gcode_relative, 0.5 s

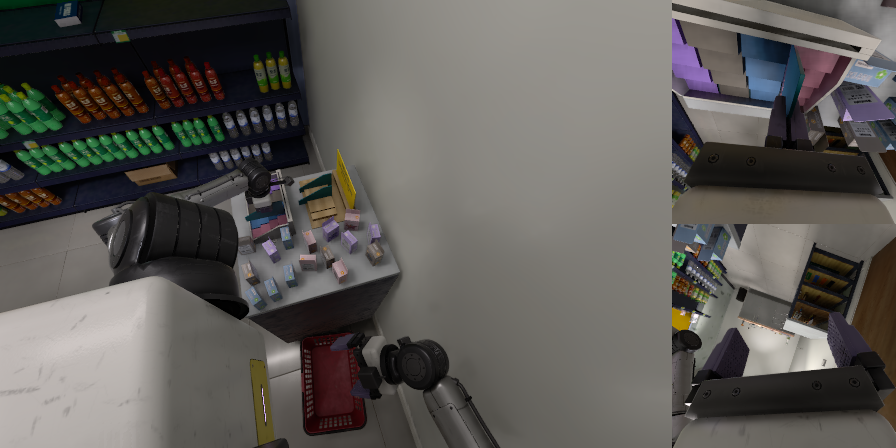R 210 72 241, -71 19 -68, 18 -88 -44, 94. L 77 615 124, -4 0 -100, 2 -100 0, 2. Base. Head 74 60. Camera 178 64 893, 13 48 -87, 96 -27 0

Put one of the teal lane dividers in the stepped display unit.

T2 G91 G1 X1.7 Y-0.5 Z-9.9 A0.0 B0.0 C0.0 S2.9
